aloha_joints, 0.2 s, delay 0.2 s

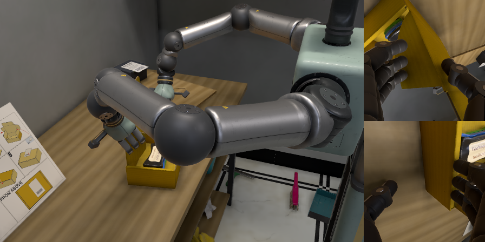R joints 93 34 -105 82 -55 30 43, 588 -80 65, -11 54 -84, -17 82 55, 73, tips 0 -46 145, 23 44 147, 0 44 147, -23 44 146. L joints 115 55 -115 100 -51 31 -64, 578 195 187, 12 -57 -82, 85 -37 38, 45, tips 0 32 145, 23 -30 147, 0 -30 147, -23 -31 146. Torso joints 687. Base. Camera 109 959 799, 30 -79 -54, -94 -35 -2
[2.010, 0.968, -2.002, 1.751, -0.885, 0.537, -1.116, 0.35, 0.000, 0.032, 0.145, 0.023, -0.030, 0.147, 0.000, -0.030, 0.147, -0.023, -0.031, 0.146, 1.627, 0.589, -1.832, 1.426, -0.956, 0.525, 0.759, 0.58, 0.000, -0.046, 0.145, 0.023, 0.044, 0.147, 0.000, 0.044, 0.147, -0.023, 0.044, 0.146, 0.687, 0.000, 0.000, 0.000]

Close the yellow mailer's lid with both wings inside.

[2.017, 1.084, -1.995, 1.966, -0.836, 0.342, -1.096, 0.35, 0.000, 0.032, 0.145, 0.023, -0.030, 0.147, 0.000, -0.030, 0.147, -0.023, -0.030, 0.147, 1.607, 0.587, -1.835, 1.408, -0.945, 0.533, 0.745, 0.46, 0.000, -0.046, 0.145, 0.023, 0.039, 0.147, 0.000, 0.040, 0.147, -0.023, 0.040, 0.147, 0.688, 0.000, 0.000, 0.000]
